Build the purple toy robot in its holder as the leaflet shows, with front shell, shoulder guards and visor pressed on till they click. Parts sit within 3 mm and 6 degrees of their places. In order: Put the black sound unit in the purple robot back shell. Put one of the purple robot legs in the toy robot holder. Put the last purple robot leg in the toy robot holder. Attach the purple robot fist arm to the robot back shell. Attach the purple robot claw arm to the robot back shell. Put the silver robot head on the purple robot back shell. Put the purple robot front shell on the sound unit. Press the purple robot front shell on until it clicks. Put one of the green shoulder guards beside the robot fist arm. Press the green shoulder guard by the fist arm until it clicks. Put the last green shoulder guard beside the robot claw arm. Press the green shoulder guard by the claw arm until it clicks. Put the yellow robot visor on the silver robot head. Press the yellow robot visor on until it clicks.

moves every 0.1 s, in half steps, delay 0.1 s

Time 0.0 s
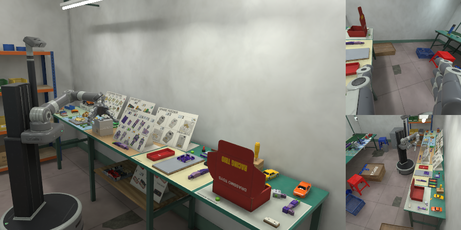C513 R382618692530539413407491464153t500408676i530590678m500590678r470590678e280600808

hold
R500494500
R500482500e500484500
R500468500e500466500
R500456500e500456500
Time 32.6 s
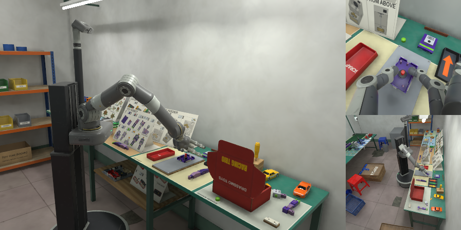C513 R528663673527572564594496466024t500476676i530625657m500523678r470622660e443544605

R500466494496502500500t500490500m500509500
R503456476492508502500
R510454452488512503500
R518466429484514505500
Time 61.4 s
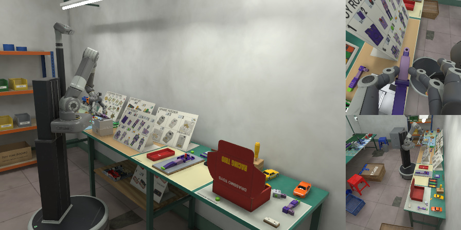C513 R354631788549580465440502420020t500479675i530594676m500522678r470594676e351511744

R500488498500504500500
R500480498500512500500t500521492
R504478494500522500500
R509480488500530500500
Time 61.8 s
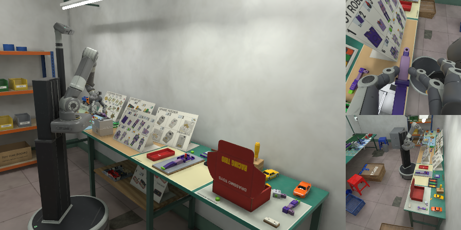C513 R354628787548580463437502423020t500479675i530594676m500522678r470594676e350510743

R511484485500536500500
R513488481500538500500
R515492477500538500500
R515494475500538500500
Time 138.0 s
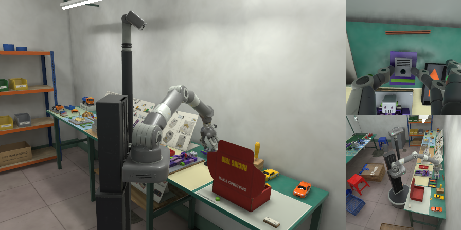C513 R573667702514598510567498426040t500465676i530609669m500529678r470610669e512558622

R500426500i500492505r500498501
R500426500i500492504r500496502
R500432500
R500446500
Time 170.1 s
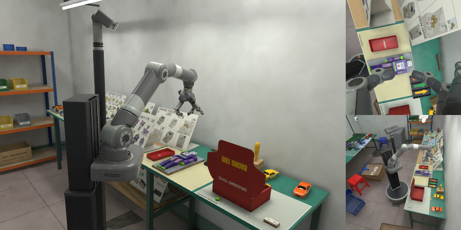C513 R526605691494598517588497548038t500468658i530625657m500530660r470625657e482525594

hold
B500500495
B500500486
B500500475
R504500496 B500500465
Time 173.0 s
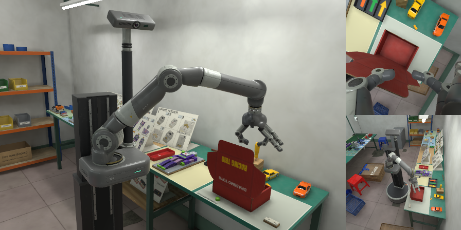C513 R602606555509598515591498459038t500468658i530625657m500530660r470625657e498525532

B454500501
B464500501
B478500500
B492500503
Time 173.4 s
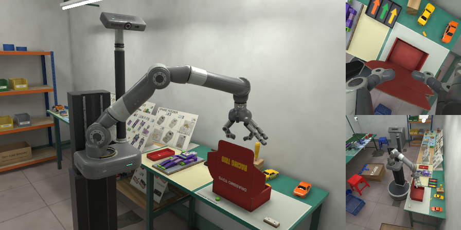C513 R590605572510598515591497459038t500468658i530625657m500530660r470625657e487525548

B500500513
B501500528
R499500507 B500500543
B500500555
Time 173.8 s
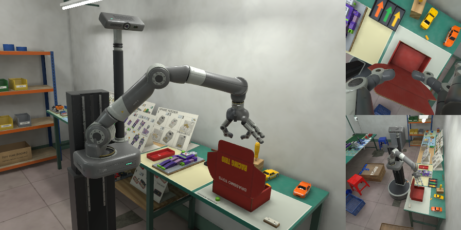C513 R589606580509598516593498463038t500468658i530625657m500530660r470625657e486525553

B500500563
B500500568
R498498501 B501500569
B501500568
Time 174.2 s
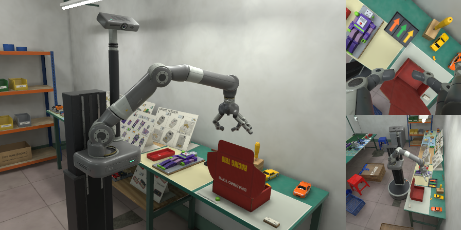C513 R583606614506598517598498481038t500468658i530625657m500530660r470625657e487525567

B500500562
B499500552
R499500498 B500500540
R500500496 B500500525
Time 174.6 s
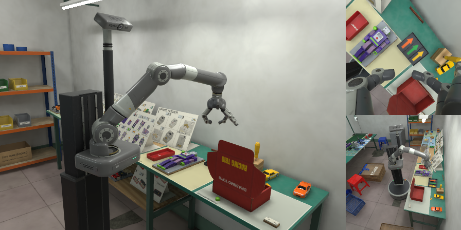C513 R571605643503598517600498498038t500468658i530625657m500530660r470625657e485525582

R502500495 B500500510
R502500495
hold
hold
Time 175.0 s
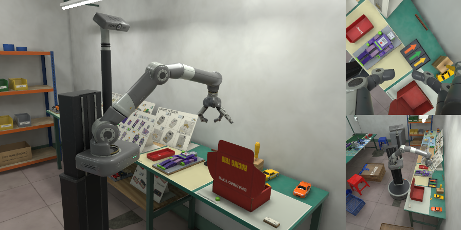C513 R566605653502598517600497504038t500468658i530625657m500530660r470625657e484525585

hold
R499482498t500501500m500499500
R499460498m500498500
R498430496502504499500
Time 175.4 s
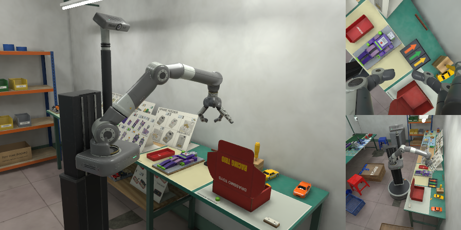C513 R566604653502598518600498504038t500469658i530625657m500530660r470625657e484525585

R500408494504506498500t500501500
R500396485506508498500
R500396474506512500500
R501400461508514499500
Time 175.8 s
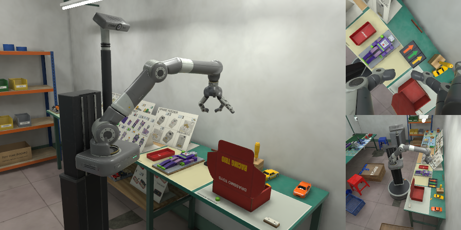C513 R566586651504598520600496500035t500470658i530625657m500528660r470625657e480522583

R501408450509516496500
R500416435511520495500
R499426423513522495500
R501442411513522495500
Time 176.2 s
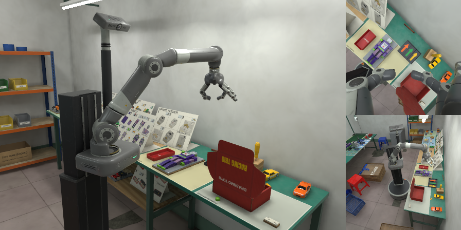C513 R566565640510596526599494486035t500470658i530625657m500528660r470625657e474515576

R501456402513524495500
R504470397512524493500
R500484394511524491500
R500498394511526491500
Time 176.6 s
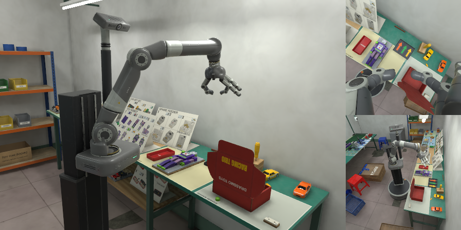C513 R567554619520592533594491468035t500470658i530625657m500528660r470625657e461506565

R502510393511526491500
R502524393509524490500
R502536398509524490500
R500546405509522490500
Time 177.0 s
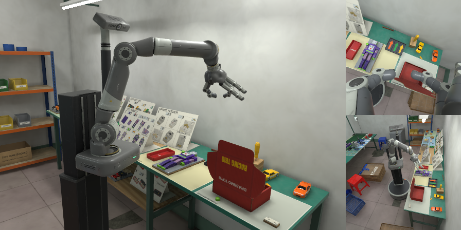C513 R568556596533587536585488449035t500470658i530625657m500528660r470625657e447501558

R502556409506522489500
R501568418504520490500
R500576426505520491500
R501584435505518491500
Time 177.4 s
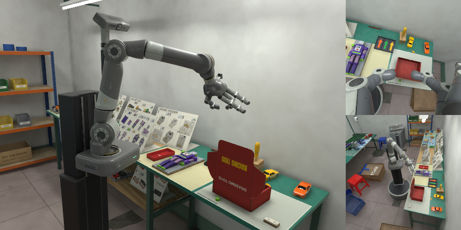C513 R569567578545582535576485437035t500470658i530625657m500528660r470625657e439499555

R501592444504516490500
R499598455503516490500
R499600461501514493500
R499602470502510495500
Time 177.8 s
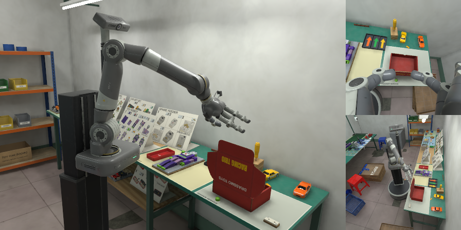C513 R569589563556577531565483426035t500470658i530625657m500528660r470625657e439499554

R501604476502510495500
R500600483502508495500
R499592487500506496500
R501586493500506496500
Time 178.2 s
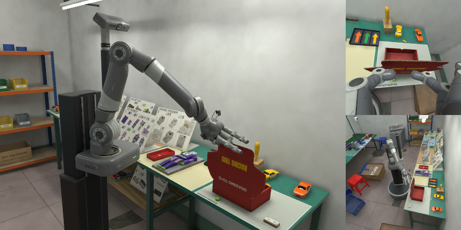C513 R569611557561574528559482421035t500470658i530625657m500528660r470625657e449501551

R500582496
R498578496501504497500e554522484
R501578497
R500584500499502498500
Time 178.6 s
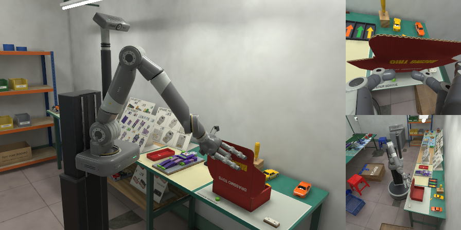C513 R569630555563573526555482419035t500470658i530625657m500528660r470625657e460506546

R501590497501502497500
R502596499501502497500
R500602500
R501598502499502498500
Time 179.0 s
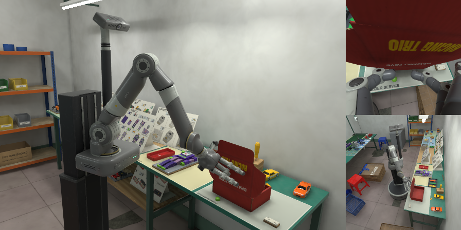C513 R569650555564572526554482418035t500470658i530625657m500528660r470625657e476514545

R503588501
R501564502
R500540500
R501518502
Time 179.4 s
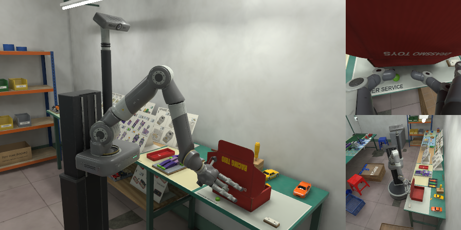C513 R569669555565572525553481418035t500470658i530625657m500528660r470625657e491527546

R500506500
R500500500
hold
hold
R495508504
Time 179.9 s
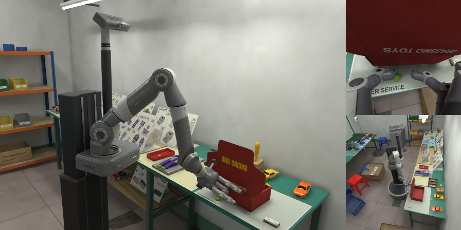C513 R569672555565572525553481418035t500470658i530625657m500528660r470625657e493529547

R490516506
R491524506
R497528503
R501532502e520526496
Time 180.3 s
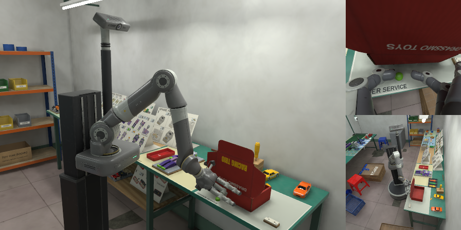C513 R568675556565572525553481418035t500470658i530625657m500528660r470625657e495531548

R500530500e519526494
R499524498e516520498
R498516501500502500500
R498508501
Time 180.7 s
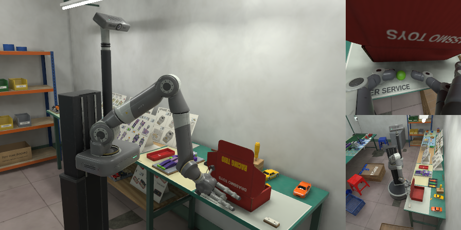C513 R568681556565572525553481418035t500470658i530625657m500528660r470625657e500536547

hold
hold
R500502500
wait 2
Rt500504500m500495500
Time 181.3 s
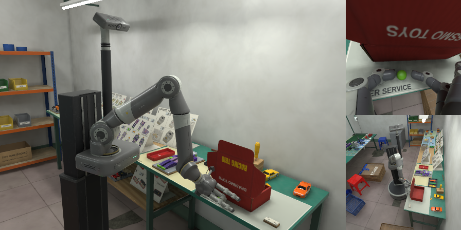C513 R568682556565572525553481417035t500470658i530625657m500528660r470625657e500537548

hold
Rt500504500m500495500
Rt500504500m500495500
Rm500495500
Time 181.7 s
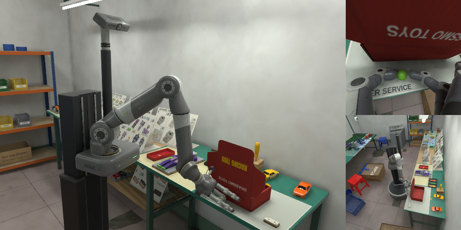C513 R568682556565572525553481417027t500473658i530625657m500523660r470625657e500537548

Rt500503500m500495500
Rt500504500m500495500
Rt500504500m500495500
Rt500504500m500495500
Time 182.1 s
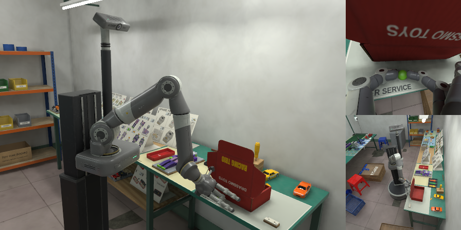C513 R568682556565572525553481417018t500476658i530625657m500517661r470625657e500537548

Rt500500499m500498499r500499501
Rt500502498i500496503m500495496r500496503
Rt500503497i500493506m500492495r500493506
R500498500i500493506m500492495r500493506
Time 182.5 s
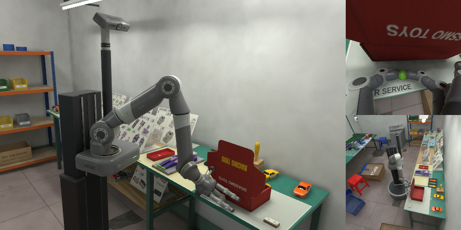C513 R568682556565572525553481417017t500477658i530623658m500517661r470622659e500537548

R500492500t500503499i500492506m500494497r500492506
R500482500t500501499i500492506m500496498r500492506
R500474500i500492506r500492506
R500458500i500492505r500493505
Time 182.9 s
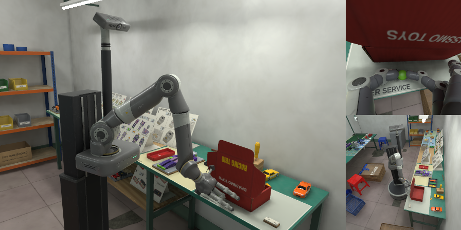C513 R568680556565572525553481417017t500477658i530613666m500516660r470613666e499535548

R500436500r500496503
R500416500m500497498r500499500
R498408501m500496498e429434490
R500406500r500500499e423438486
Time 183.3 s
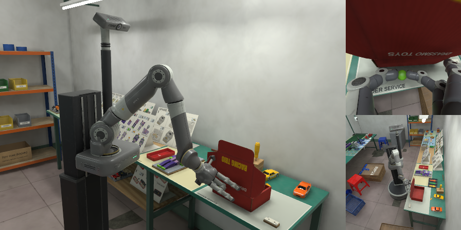C513 R568665556565572525552481417017t500476658i530606670m500516660r470608670e490525548

R499406498t500503499i500499501r500497502e421444491
R500404500i500496503m500495497r500494504
R502404499t500504499i500493504m500494497r500492504
R502406499i500493504m500493496r500493504
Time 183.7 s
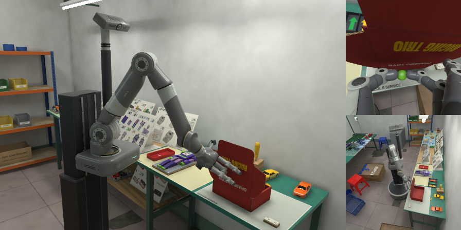C513 R567643556565572524552481417017t500476658i530604672m500516660r470605671e472512547

R500406500t500504498i500494503m500492496r500494503
R500406500i500495502r500495503
R500406500t500506498m500491496
R500406500i500497501r500497501
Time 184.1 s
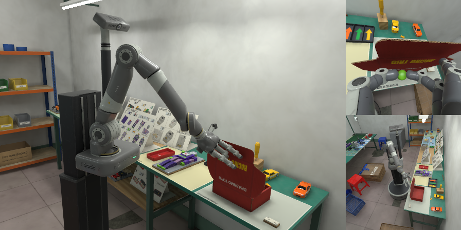C513 R567622556565572524552480417017t500476658i530597675m500516660r470597675e455504548

R501406502
R501414502
R500432500
R502458499
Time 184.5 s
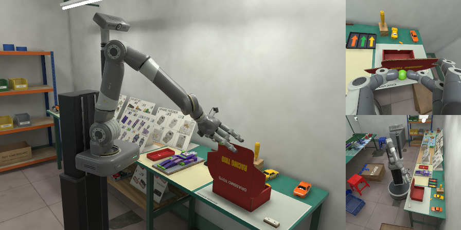C513 R567603556565572524552481417016t500477658i530595676m500516661r470595676e441500552

R502480499t500504498m500492495r500499500
Rt500503499i500501500m500494497r500501500
Rt500502499i500505498m500495497r500506498
Ri500508496r500509496
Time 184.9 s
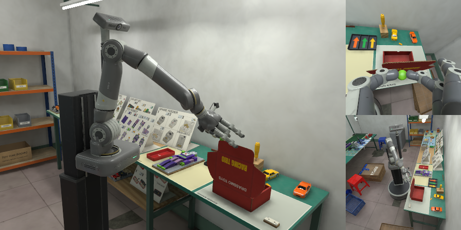C513 R567599556565572525553481417016t500477658i530596676m500516661r470596676e438499553

Ri500508496r500508496
Ri500507496r500506496
B503500501
B513500501
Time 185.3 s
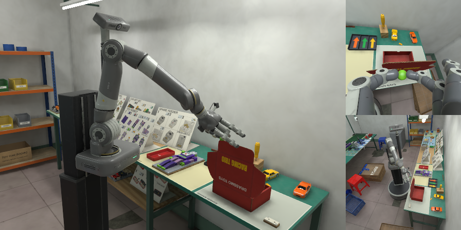C513 R567599556565572525553481417017t500477658i530605671m500516661r470605671e438499553

B526500500
B539500500
B549500500
Ri500501499r500501499 B556500500
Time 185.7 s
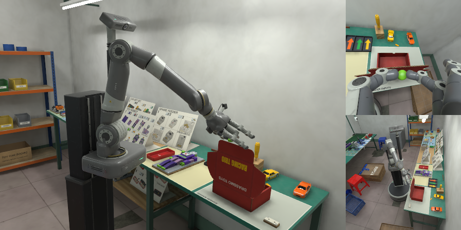C513 R579599550565572525553481417017t500477658i530606670m500516661r470606670e448499548

B559500500
B560500500
B557500500
B550500500
